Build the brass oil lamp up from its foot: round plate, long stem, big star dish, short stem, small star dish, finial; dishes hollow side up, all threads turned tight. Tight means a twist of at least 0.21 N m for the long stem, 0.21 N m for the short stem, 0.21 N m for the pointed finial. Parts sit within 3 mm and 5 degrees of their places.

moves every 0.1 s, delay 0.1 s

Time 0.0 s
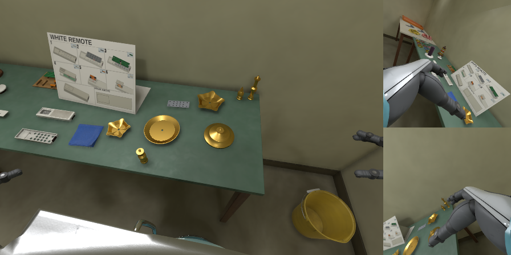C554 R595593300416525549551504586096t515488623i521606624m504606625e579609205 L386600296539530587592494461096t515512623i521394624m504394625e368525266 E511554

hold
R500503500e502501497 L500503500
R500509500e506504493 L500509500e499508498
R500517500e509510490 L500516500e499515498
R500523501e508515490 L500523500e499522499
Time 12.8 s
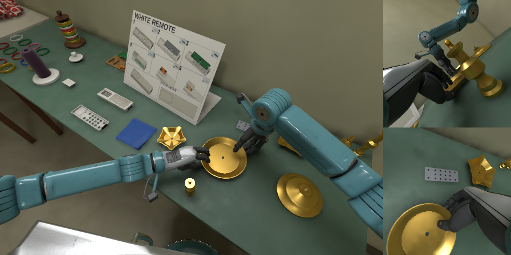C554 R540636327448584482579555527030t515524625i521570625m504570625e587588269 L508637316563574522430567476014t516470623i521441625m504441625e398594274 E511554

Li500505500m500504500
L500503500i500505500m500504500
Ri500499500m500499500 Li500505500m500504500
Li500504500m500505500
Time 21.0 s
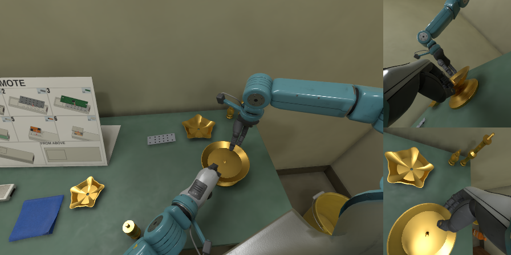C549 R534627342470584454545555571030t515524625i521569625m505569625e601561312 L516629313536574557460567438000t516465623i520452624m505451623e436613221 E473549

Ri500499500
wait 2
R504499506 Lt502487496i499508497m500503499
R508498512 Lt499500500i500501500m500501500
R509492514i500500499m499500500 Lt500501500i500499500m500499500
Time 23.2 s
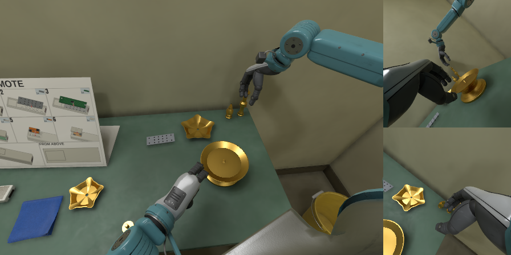C549 R546599372484595473478523595046t515516625i521577625m504577625e609549308 L503618304536574557460567437030t515476625i521431625m504431625e421610216 E472549

R504500515508483501500
R504500515507483501500
R504500515507483500500
R504500515507482500500
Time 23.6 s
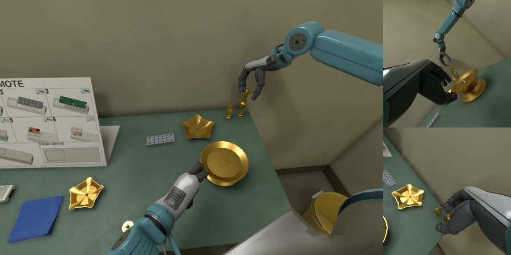C549 R548599379489597480454513588046t515516625i521577625m504577625e608550309 L503618304536574557460567437030t515476625i521431625m504431625e421610216 E472549

R504500515507482500500
R504500515507482500500
R504500515507483499500
R504500515507483498500
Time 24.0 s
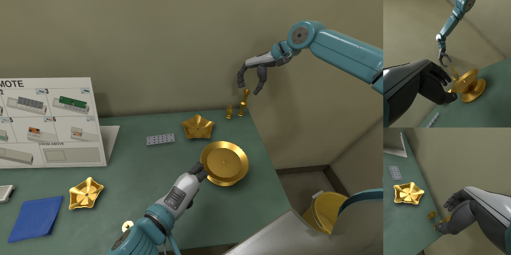C549 R549599385493599488433504574046t515516625i521577625m504577625e605552311 L503618304536574557460567437030t515476625i521431625m504431625e421610216 E472549

R504500515506482498500e486503512
R504499516506482498500
R504500515506483498500
R503501512504486498500
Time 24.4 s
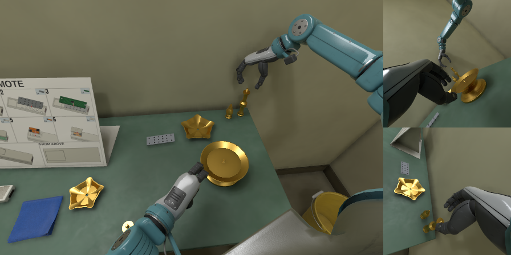C549 R551599392498600496416500554046t515516625i521577625m504577625e599554316 L503618304536574557460567437030t515476625i521431625m504431625e421610216 E472549

R502500509503489498500
R501499505502494499500
R501500502501497499500
hold
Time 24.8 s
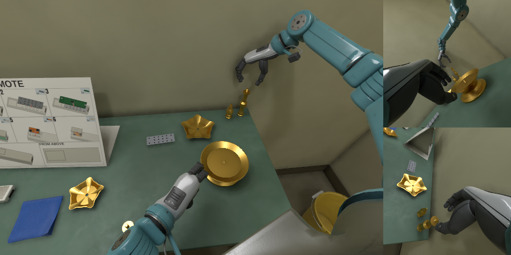C549 R552599396500600500409500542046t515516625i521577625m504577625e593555320 L503618304536574557460567437030t515476625i521431625m504431625e421610216 E472549

hold
hold
R500511500
R500522500
R499528500
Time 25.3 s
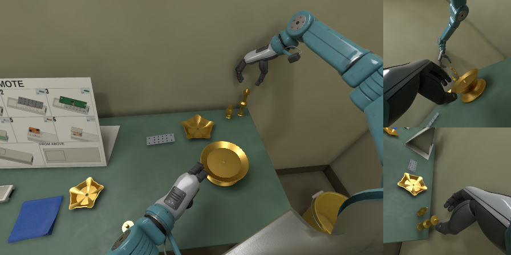C549 R552601396500600500409500542046t515516625i521577625m504577625e593556320 L503618304536574557460567437030t515476625i521431625m504431625e421610216 E472549

R499527500
R500527500
R500527500
R500527499
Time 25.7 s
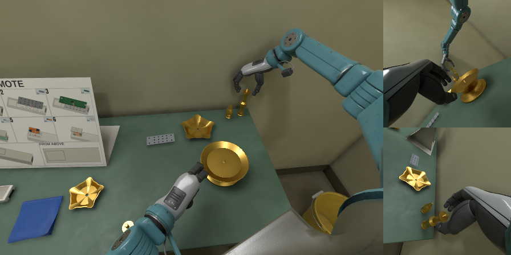C549 R552613396500600500409500542046t515516625i521577625m504577625e591561320 L503618304536574557460567437030t515476625i521431625m504431625e421610216 E472549

R500526500
R500524500
R500520500
R500512500
